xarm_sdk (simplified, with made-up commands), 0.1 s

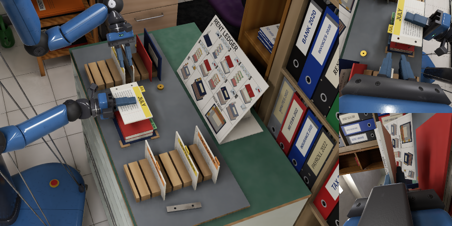R 492 40 123, 98 21 0, 0 0 -100, 9. L 461 201 168, 22 -58 -78, -94 -35 0, 22. Base. Camera 552 -1041 1309, 5 66 -75, 100 -2 5
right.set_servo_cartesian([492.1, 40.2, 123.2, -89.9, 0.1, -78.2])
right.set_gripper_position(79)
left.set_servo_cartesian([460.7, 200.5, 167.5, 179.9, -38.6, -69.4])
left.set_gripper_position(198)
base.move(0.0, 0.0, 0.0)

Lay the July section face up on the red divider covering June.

right.set_servo_cartesian([493.7, 40.5, 121.9, -89.9, 0.1, -77.7])
right.set_gripper_position(0)
left.set_servo_cartesian([458.1, 205.6, 153.4, 180.0, -37.9, -69.5])
